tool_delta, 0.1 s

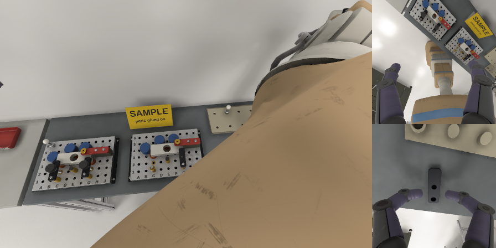R 326 701 233, 0 100 0, 97 0 24, 38, tips 0 -27 130, 0 27 130. L -345 195 129, 0 100 0, 66 0 75, 126, tips 0 75 146, 0 -74 147. Base. Head -49 60. Camera 722, 0 87 50, 100 0 0

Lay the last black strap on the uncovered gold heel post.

R500500506500500500501i500500500 L500500500500500500500 B500500500
